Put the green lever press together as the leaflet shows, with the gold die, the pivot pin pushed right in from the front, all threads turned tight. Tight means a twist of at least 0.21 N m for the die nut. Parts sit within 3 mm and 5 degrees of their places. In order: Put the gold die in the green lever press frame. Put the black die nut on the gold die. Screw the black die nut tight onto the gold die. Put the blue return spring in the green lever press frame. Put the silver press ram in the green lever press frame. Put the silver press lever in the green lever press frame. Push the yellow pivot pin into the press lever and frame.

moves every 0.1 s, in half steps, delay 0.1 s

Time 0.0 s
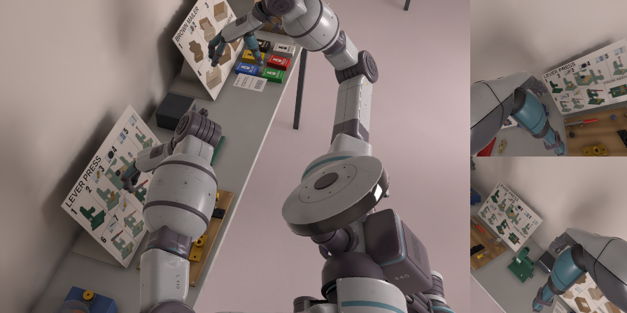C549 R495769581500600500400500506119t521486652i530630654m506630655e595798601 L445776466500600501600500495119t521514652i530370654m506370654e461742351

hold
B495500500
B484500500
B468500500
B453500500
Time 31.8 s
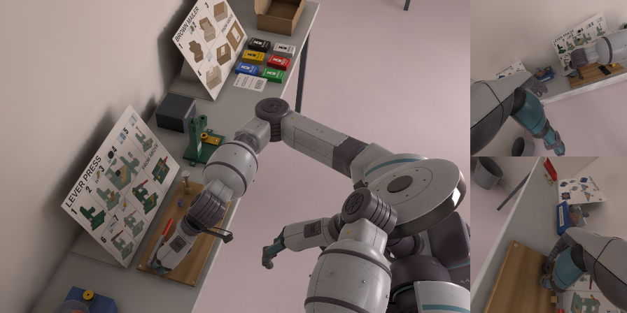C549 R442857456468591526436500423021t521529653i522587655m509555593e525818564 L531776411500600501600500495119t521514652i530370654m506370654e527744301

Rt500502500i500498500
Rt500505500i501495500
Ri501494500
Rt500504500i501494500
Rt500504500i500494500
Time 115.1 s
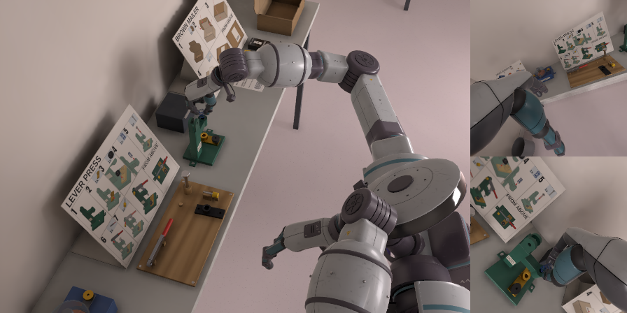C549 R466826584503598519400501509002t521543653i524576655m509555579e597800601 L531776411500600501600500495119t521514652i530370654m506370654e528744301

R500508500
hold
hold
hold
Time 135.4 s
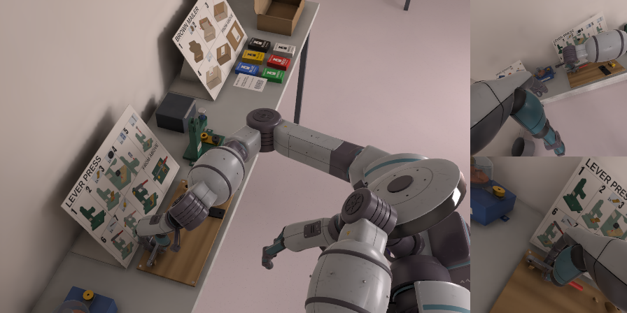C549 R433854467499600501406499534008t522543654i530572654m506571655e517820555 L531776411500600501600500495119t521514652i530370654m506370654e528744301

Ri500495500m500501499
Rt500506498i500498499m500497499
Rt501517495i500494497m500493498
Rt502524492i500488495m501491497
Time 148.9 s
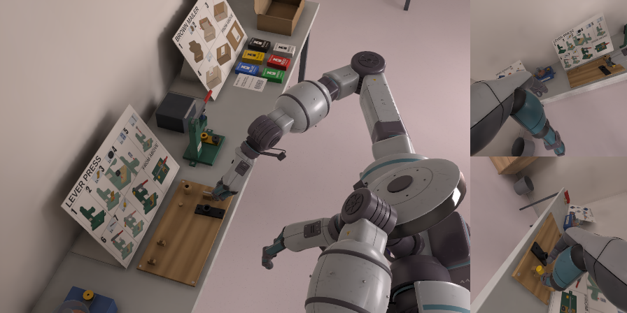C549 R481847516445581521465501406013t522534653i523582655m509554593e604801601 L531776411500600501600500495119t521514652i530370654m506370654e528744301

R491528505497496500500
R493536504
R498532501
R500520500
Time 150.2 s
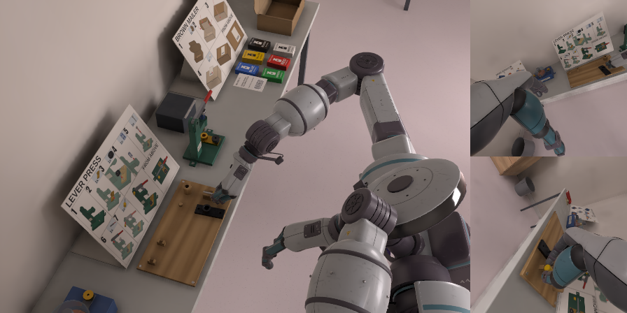C549 R480855517445581519467499406005t522540653i524575656m509554593e604802601 L531776411500600501600500495119t521514652i530370654m506370654e528744301

Rt500501500i500497499
Rt500504499i501494498m500500498
Rt500507497i501490497m500499496
Rt501508497i502489497
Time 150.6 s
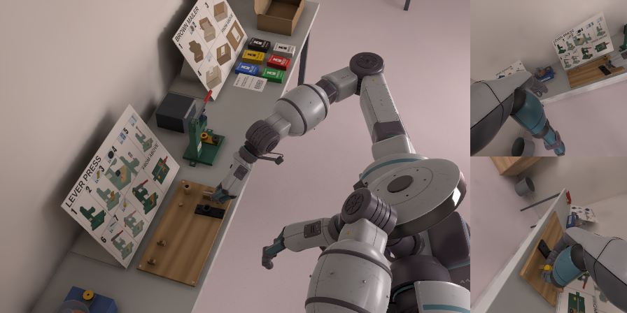C549 R479855517445581519467499406003t522541653i524574655m509554591e604802601 L531776411500600501600500495119t521514652i530370654m506370654e528744301

R500498500t501509497m500500496
R501484502m500500496
R501468502m500500496
R502472499m500500496
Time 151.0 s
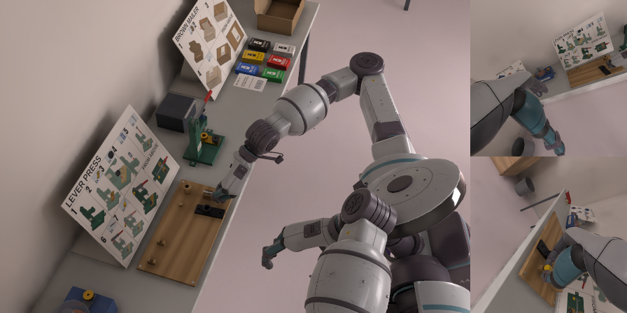C549 R480851517445581519467499406003t522541653i524574655m509554585e604801601 L531776411500600501600500495119t521514652i530370654m506370654e528744301

hold
Rt501509498m500500496
hold
Rm500501497
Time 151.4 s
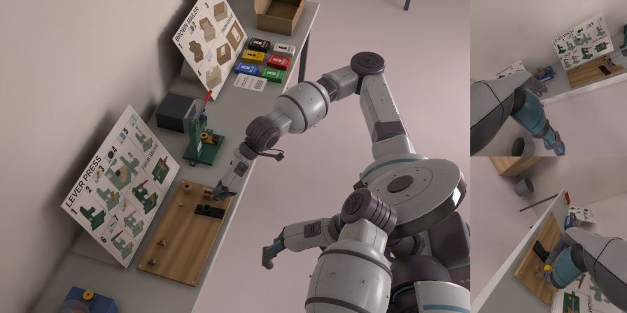C549 R480850517445581519467499406003t522540653i525574655m509554581e604801601 L531776411500600501600500495119t521514652i530370654m506370654e528744301

R501492510
R501480523
R501462547501502502500m500501499
R501448571
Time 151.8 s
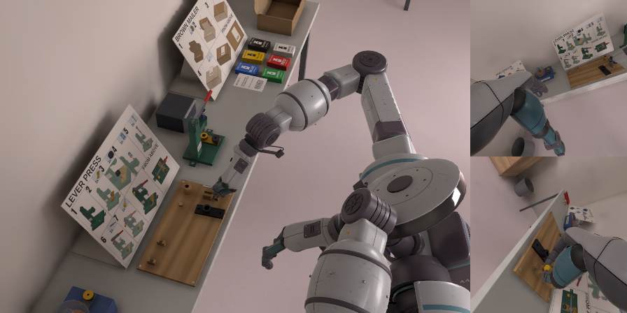C549 R480847521445581519466500406004t522541653i525574655m509555580e607799601 L531776411500600501600500495119t521514652i530370654m506370654e528744301

R501436589
R500432598500502500500e550480499
R500428601503504500500e544490499
R499428602
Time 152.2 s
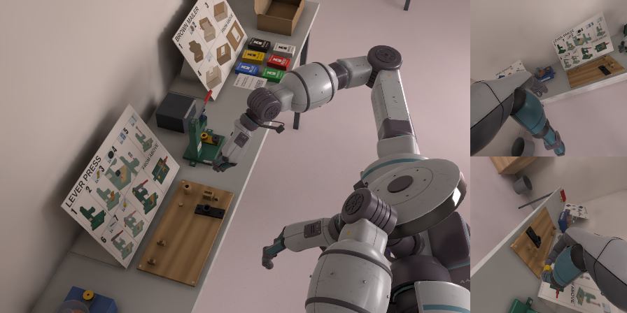C549 R480831543445581521465500406004t522541653i525574655m509556579e618795601 L531776411500600501600500495119t521514652i530370654m506370654e528744301

R499434596
R500444582502504499500
R493458562
R484474540
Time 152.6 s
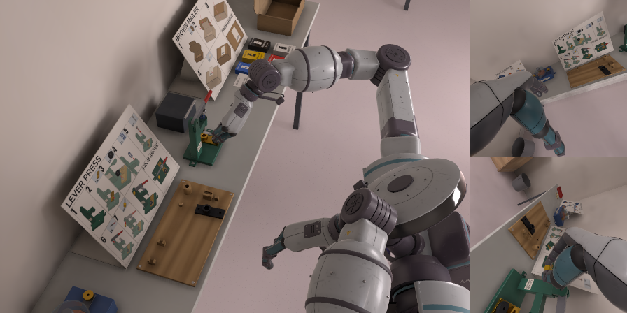C549 R480821558445581522463501407004t522540653i525573655m509556579e622793601 L531776411500600501600500495119t521514652i530370654m506370654e528744301

R483490520
hold
R497500503
R500498500
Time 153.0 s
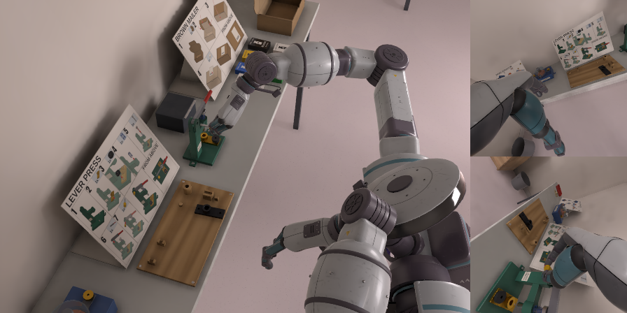C549 R478820560446581522463501407004t522541653i525573655m509556579e620794601 L531776411500600501600500495119t521514652i530370654m506370654e528744301

hold
hold
R494498502498500501500
R489496502
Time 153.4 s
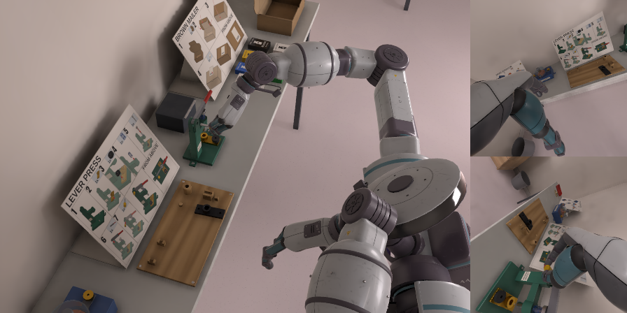C549 R477819560445581522463501407004t522541653i525573655m509556579e619794601 L531776411500600501600500495119t521514652i530370654m506370654e528744301

R487496503498500501500
R487498503
R487498503
R489500502
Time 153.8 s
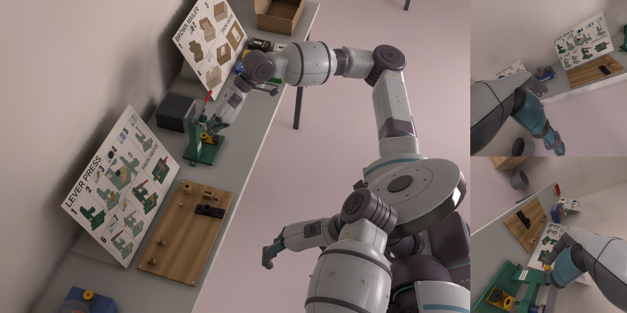C549 R475819561445581522463500407004t522541653i525573655m509556579e617794601 L531776411500600501600500495119t521514652i530370654m506370654e528744301

R494500502
hold
hold
Rt503509497i501491497
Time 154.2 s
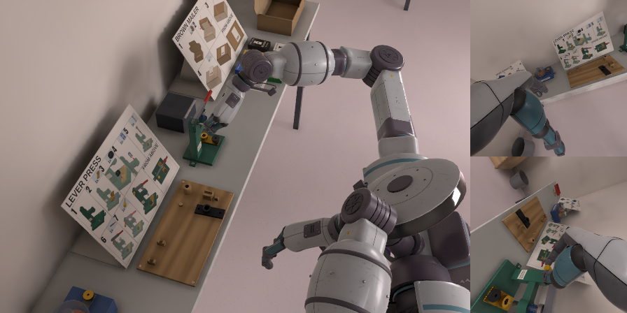C549 R474819561445581522463500407004t522540653i525573655m509556579e616794601 L531776411500600501600500495119t521514652i530370654m506370654e528744301

hold
R494500502t503514496i502486496
R486500505t502516496i502484495
R478500508
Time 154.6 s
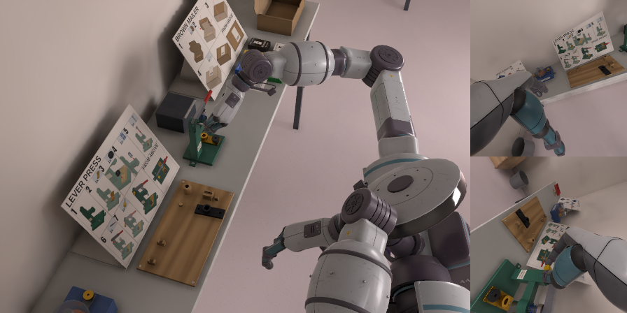C549 R473819562445580522463500407003t522541653i524573655m509556579e615795601 L531776411500600501600500495119t521514652i530370654m506370654e528744301

R475500508t502516495
R477500510
R478498508
R482498507
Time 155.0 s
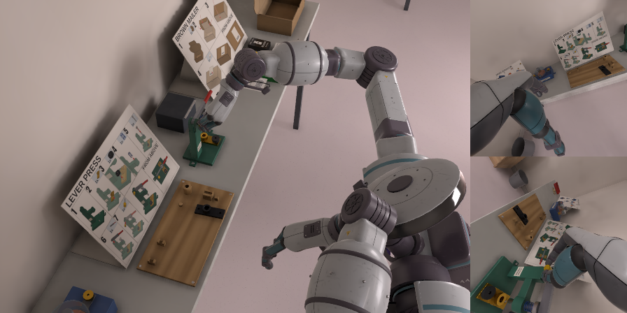C549 R468819563445581522463500407003t522541653i524573655m509556579e610796601 L531776411500600501600500495119t521514652i530370654m506370654e528744301

hold
hold
hold
hold
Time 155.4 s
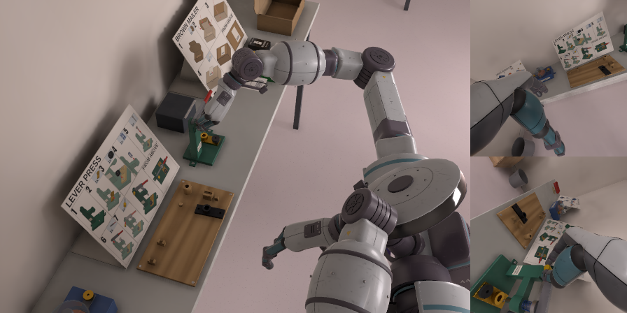C549 R467819563445581522463500407003t523541653i524573655m509556579e609796601 L531776411500600501600500495119t521514652i530370654m506370654e528744301

Rt501512497i502487496
Rt501504499i501496499
Rt500499500i500501500
hold
Rt500499500
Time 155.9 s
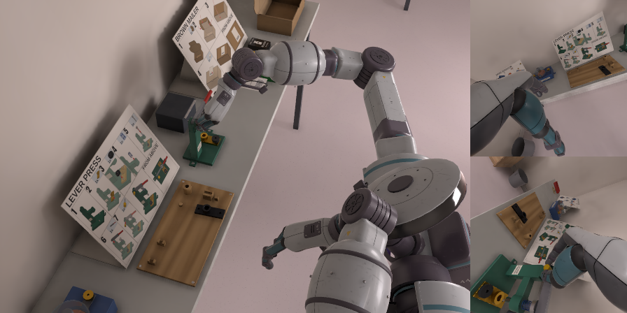C549 R467819564445581522463500407006t523540653i524576656m509556579e609796601 L531776411500600501600500495119t521514652i530370654m506370654e528744301

Ri500500499
Rt500497500i500502500
Rt499493500i499508500m500499503
Rt499491500i498511499m500498505
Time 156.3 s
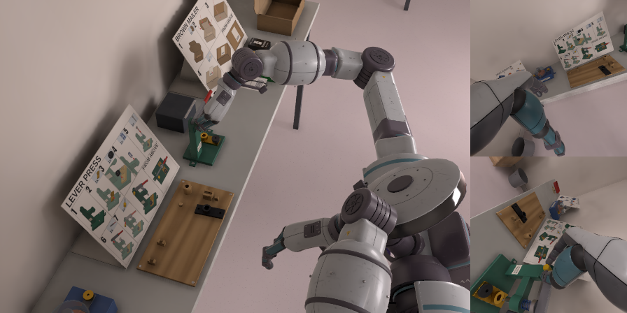C549 R467819564445580522463500407013t522535653i523581655m509555581e609796601 L531776411500600501600500495119t521514652i530370654m506370654e528744301

Rt499494500i499507499m500499509
Rm500500507
Rm500500504
R502498499m500500503
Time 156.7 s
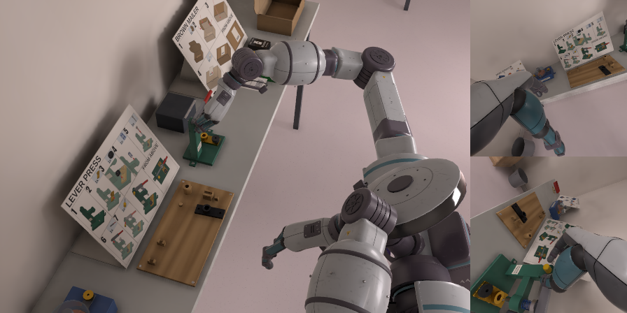C549 R467819564445580522463500407019t522531653i523586654m509554589e609796601 L531776411500600501600500495119t521514652i530370654m506370654e528744301

R510486496m500500503
R522470492
R532464491m500500503
R539464493
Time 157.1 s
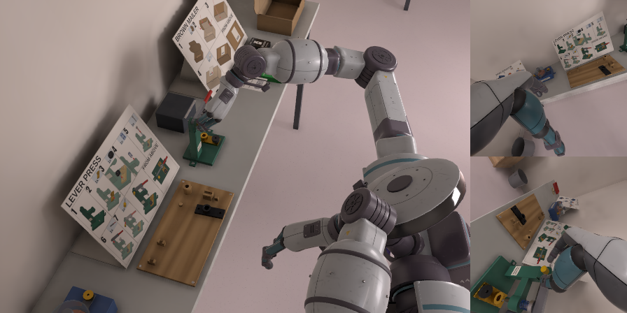C549 R471813562445580522463500407019t522530653i523586654m509554592e612795601 L531776411500600501600500495119t521514652i530370654m506370654e528744301

R551464495
R565462499
R577462500e571488494
R579460500e572490491
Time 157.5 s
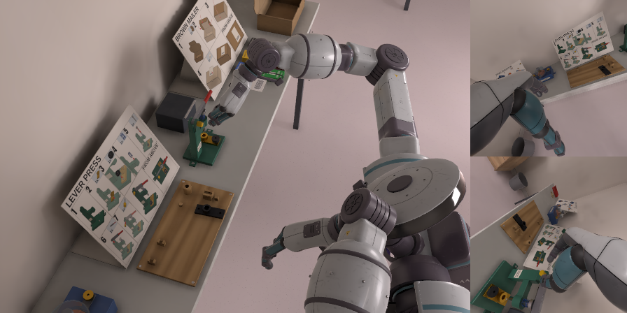C549 R483807562445580522463500407019t522530653i523586654m509554593e623792601 L531776411500600501600500495119t521514652i530370654m506370654e528744301

R572464498e563494490
R557472498
R531486499
R511496501
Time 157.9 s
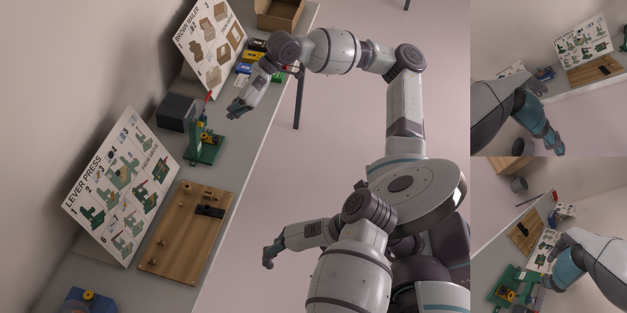C549 R495800562444580522463500407019t522530653i523586654m509554593e634791599 L532776411500600501600500495119t521514652i530370654m506370654e528744301

hold
hold
hold
hold
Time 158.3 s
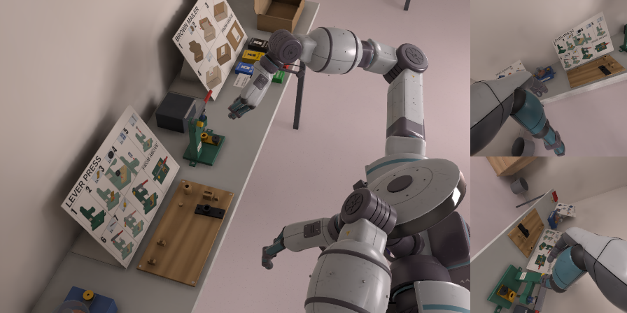C549 R495801562445580522463500407019t522530653i523586654m509554593e634791599 L531776411500600501600500495119t521514652i530370654m506370654e528744301

hold
hold
hold
hold
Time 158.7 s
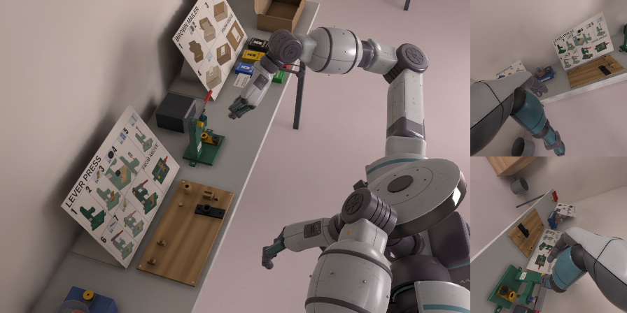C549 R495801562445580522463500407019t522530653i523586654m509554593e634791599 L531776411500600501600500495119t521514652i530370654m506370654e528744301

hold
hold
hold
hold
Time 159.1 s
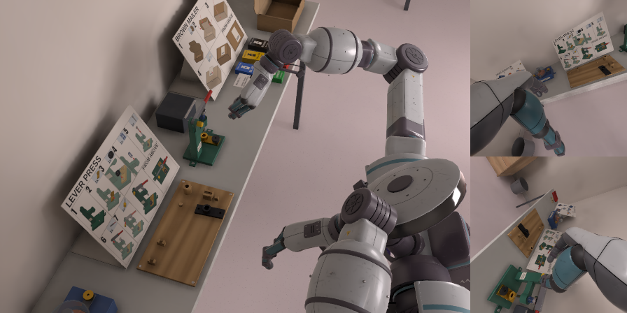C549 R495801562445581522463500407019t522530653i523586654m509554593e634791599 L531776411500600501600500495119t521514652i530370654m506370654e528744301

done
